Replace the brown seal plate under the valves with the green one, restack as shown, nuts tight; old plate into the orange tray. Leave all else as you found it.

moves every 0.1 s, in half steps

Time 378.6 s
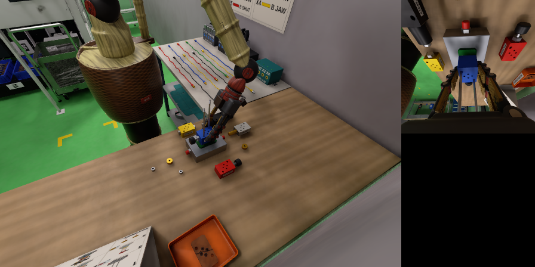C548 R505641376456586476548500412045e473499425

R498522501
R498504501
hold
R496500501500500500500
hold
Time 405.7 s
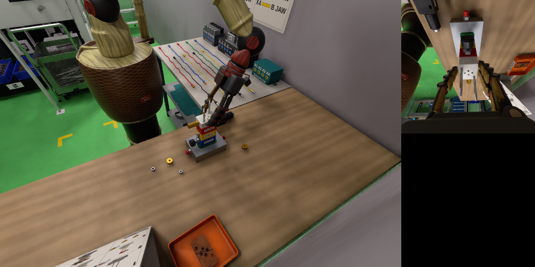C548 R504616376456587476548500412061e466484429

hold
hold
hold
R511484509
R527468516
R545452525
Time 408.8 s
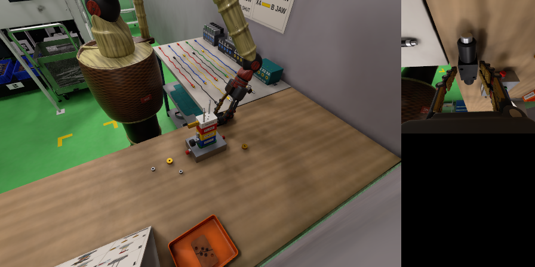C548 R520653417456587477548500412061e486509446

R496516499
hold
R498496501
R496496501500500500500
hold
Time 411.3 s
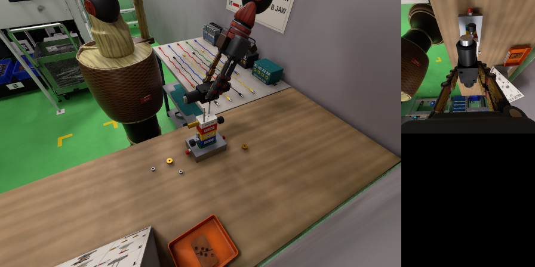C548 R504590379457587477548501412045e455469436

R496498465496500501500
R498492488
hold
hold
hold
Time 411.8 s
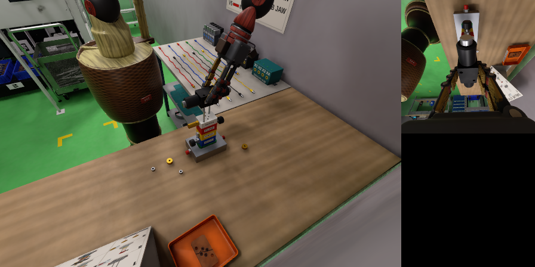C548 R504591377457587476548500412045e456470434

hold
hold
R500486500499500503500
R499488503
R499496503
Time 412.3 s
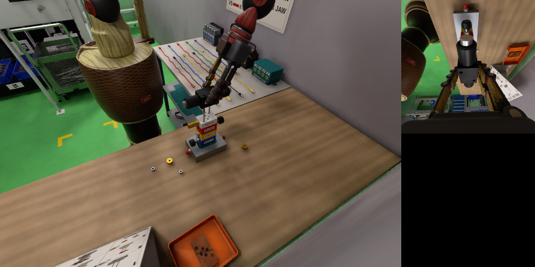C548 R504591376456587476548500412045e457471434

R499504503
R500508500
R500506500
R499502503
hold
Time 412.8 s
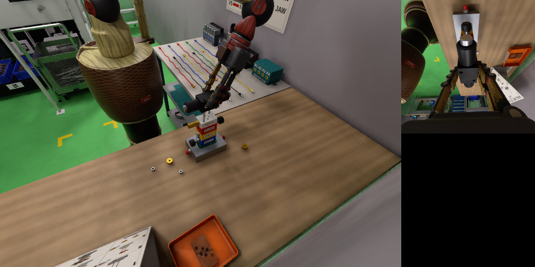C548 R504595376456586476548500412045e458473433

hold
hold
hold
R501510502
R501532502
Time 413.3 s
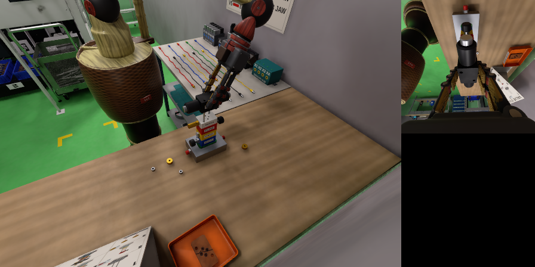C548 R504597376456586476548500412045e459473433

R501550502
R498556501500500500516
R498542501
R499522503
R499500503
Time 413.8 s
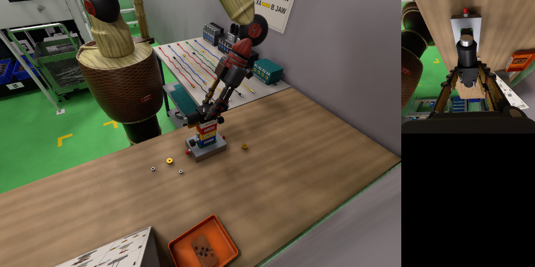C548 R504608376456587476548500412046e463479430

hold
hold
R496502499
hold
hold
hold
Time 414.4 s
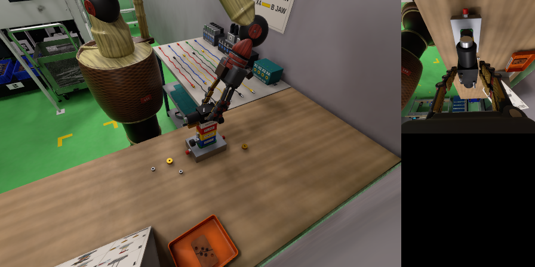C548 R505609376456586476548500412061e464480430

hold
hold
R511478509
R527456518
R545434527
R550426527502498499465
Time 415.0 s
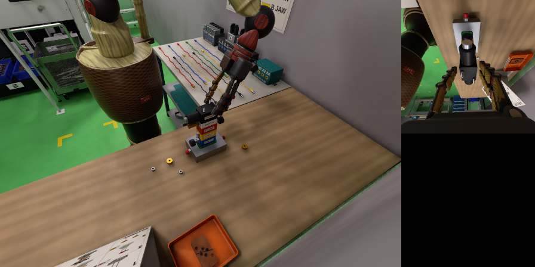C548 R510602379456586476548500412061e464478433

R537422515503492497500
R515424495504482492500
R479422471505472490500
R450424454509466489500
R423440442509464490500
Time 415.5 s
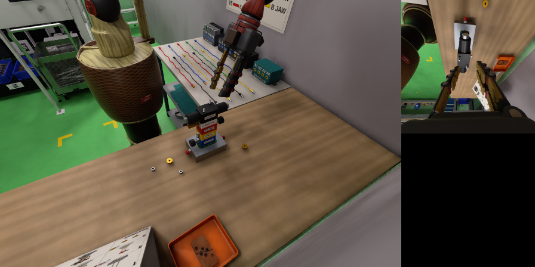C548 R511584376466590472563500422041e453466437

R409466439509464490500
R405500440509462490500
R408526443512462492500
R416554447513462494500
R428572451513464494500
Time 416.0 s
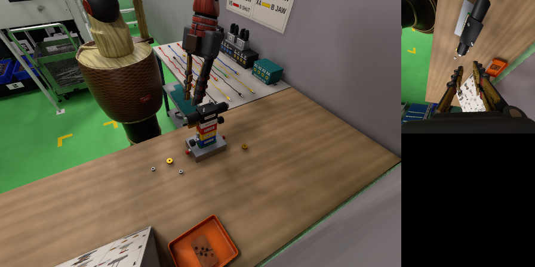C548 R489585362483595474585501447026e435458434

R440586455511462494500
R448596461511462494500
R458602466513462494500
R468606469513462495500
R477608470513462495500
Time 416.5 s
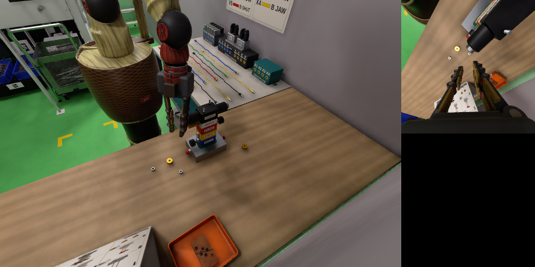C548 R478610352495598482597500477026e434466420

R484612472514462497500
R490612476514462497500
R497612478513462500500
R499610479513464500500
R502606482513464500500
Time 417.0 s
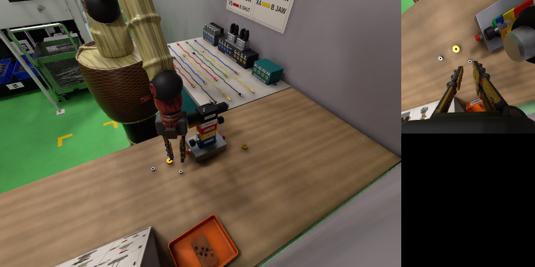C548 R476639345500600494600501509026e440484401

R504588486511470500500
R506564492506478500500
R503532497502488499500
R501510502
hold
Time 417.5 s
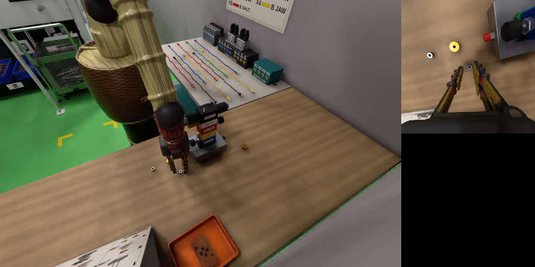C548 R477654343500600500597500526026e444497392

hold
hold
hold
hold
hold
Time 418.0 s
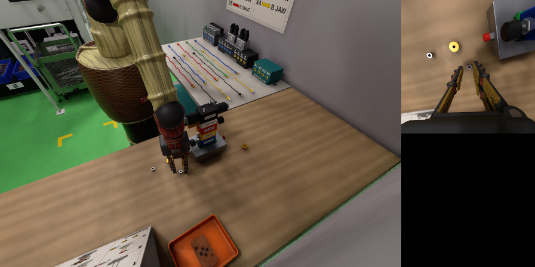C548 R477653343500600500597500526026e444497392

R501496502
hold
hold
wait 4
R501508502
R501518504500500500483
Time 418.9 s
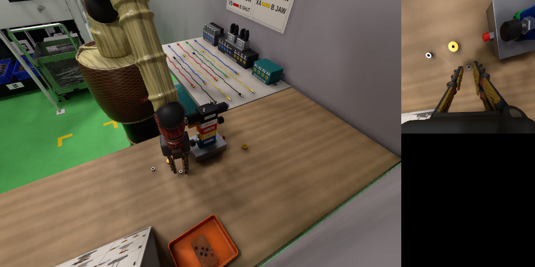C548 R477655343500600500597500526026e444497392

R501524504
R501520504
hold
R499502503
hold
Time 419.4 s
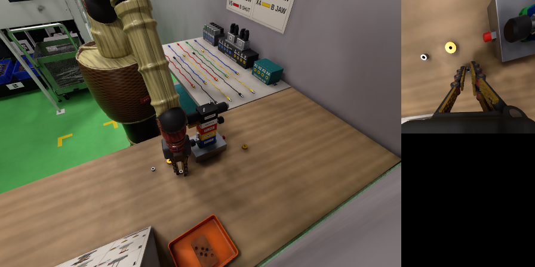C548 R478658343500600500597500526013e445501391

hold
hold
R499496503500500500496
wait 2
R498474501
R498448501
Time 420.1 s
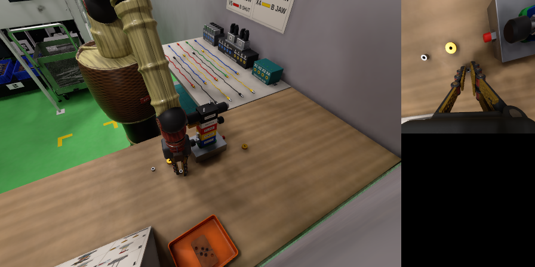C548 R477658343500600500597500526013e445500391

R500416500
R501404504500498500500
R508396504501484502500
R515396507501470502500
R524396509501462502500
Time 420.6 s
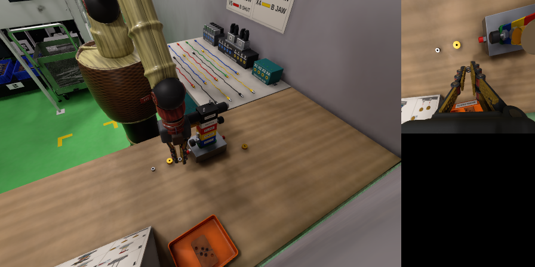C548 R479635344500600499594500535013e441484400

R530396513503460501500
R532394519503460501500
R535394522500458500500
R535396528500458500500
R535400534501458502500
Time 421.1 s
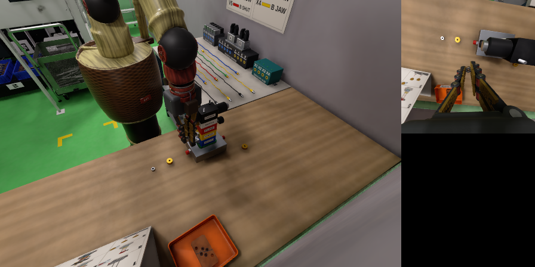C548 R487610348500600499576500565012e438470411

R537406546503460501500
R541414556502460499500
R540436573502458499500
R541458587500458500500
R542484596500460500500
